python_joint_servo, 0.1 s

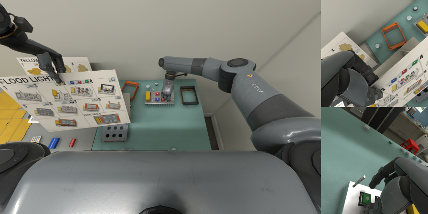R joints 73 23 -90 56 122 -83 -122, 524 -55 62, 1 0 -100, -94 33 -1, 16, tips 17 24 124, 26 69 125, 6 44 74, -13 40 67. L joints 50 119 -44 128 112 -77 31, 404 384 378, -50 -2 -86, -86 -4 50, 0, tips 17 -37 123, 24 -52 125, 6 -50 125, -14 -42 56. Torso joints 752. Base. Head 0 62. Camera 115 1 687, 47 0 -88, 0 -100 0
right.servo_j([1.275, 0.398, -1.570, 0.980, 2.131, -1.451, -2.128])
right.gripper.move(0.016)
right.move_thumb(0.017, 0.024, 0.124)
right.move_index(0.026, 0.069, 0.125)
right.move_middle(0.006, 0.044, 0.074)
right.move_ring(-0.013, 0.040, 0.067)
left.servo_j([0.870, 2.083, -0.762, 2.230, 1.954, -1.337, 0.545])
left.gripper.move(0.000)
left.move_thumb(0.017, -0.037, 0.123)
left.move_index(0.024, -0.052, 0.125)
left.move_middle(0.006, -0.050, 0.125)
left.move_ring(-0.014, -0.042, 0.056)
torso.move(0.752)
base.move(0.000, 0.000, 0.000)
head.move(-0.001, 1.080)

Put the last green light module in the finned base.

right.servo_j([1.310, 0.539, -1.603, 1.292, 2.163, -1.312, -1.936])
right.gripper.move(0.018)
right.move_thumb(0.017, 0.022, 0.124)
right.move_index(0.025, 0.071, 0.125)
right.move_middle(0.006, 0.043, 0.074)
left.servo_j([0.872, 2.086, -0.760, 2.231, 1.958, -1.340, 0.545])
left.move_thumb(0.020, -0.063, 0.111)
left.move_index(0.023, -0.038, 0.119)
left.move_middle(0.006, -0.040, 0.120)
left.move_ring(-0.013, -0.043, 0.056)
head.move(-0.002, 1.079)
